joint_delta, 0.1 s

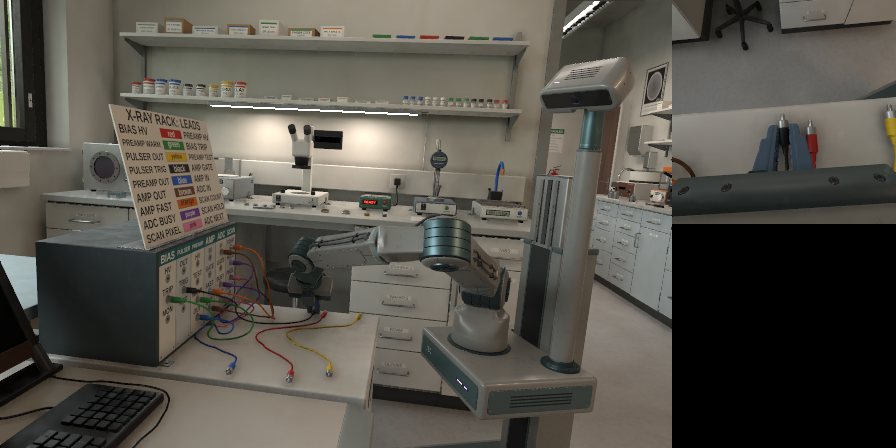R joints -51 64 -81 108 30 59 74, 495 -125 19, -22 -57 -80, -94 35 1, 12. Torso joints 301. Base. Camera 711 1079 439, -21 -97 -15, -98 21 6

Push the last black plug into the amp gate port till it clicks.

R475465479500475488461489 B500500500
